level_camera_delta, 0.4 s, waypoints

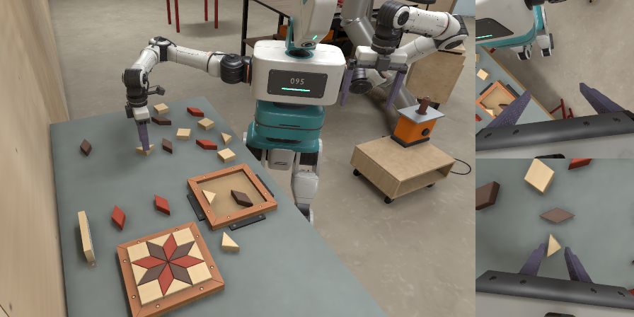R -318 745 1026, 0 100 0, 39 0 -92, 52. L 415 485 916, 0 100 0, 100 0 -9, 128. Base. Camera 1657, 3 62 79, 100 -4 0

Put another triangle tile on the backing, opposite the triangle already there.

R500520500 L501500500 B500500500
